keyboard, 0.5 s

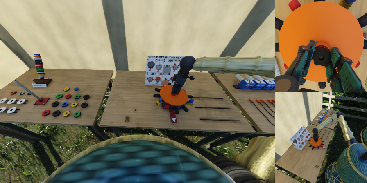R 295 523 486, 0 100 0, -36 0 -93, 33. Base. Head -4 48. Camera 1495, 0 74 67, 100 0 0

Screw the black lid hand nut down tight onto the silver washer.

> d1 s1 q28 z19
